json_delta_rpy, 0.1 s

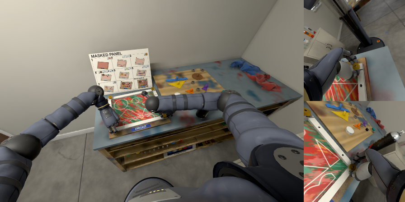R 473 -211 920, 0 0 -100, 32 -95 0, 21, tips 16 28 124, 24 64 125, 6 65 126, -10 43 56, -22 42 51. L 474 108 919, 0 0 -100, 95 33 0, 21, tips 15 -28 124, 24 -64 125, 6 -64 125, -10 -43 56, -22 -42 51. Base. Head -17 49. Camera 126 -22 1498, 63 -19 -75, -29 -96 0

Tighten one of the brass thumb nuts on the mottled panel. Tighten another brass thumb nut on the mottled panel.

{"right": {"rotation": {"roll": 0.0, "pitch": 0.0, "yaw": 5.2}, "grip": 0.28, "thumb": {"thumb_x": -0.3, "thumb_y": -1.6, "thumb_z": 0.0}, "index": {"index_x": 0.1, "index_y": 1.8, "index_z": 0.1}, "middle": {"middle_x": 0.0, "middle_y": 1.8, "middle_z": 0.1}}, "left": {"rotation": {"roll": 0.2, "pitch": -0.1, "yaw": 5.3}, "grip": 0.28, "thumb": {"thumb_x": 0.0, "thumb_y": 1.4, "thumb_z": 0.1}, "index": {"index_x": 0.0, "index_y": -1.5, "index_z": 0.0}, "middle": {"middle_x": 0.0, "middle_y": -1.5, "middle_z": 0.0}}}
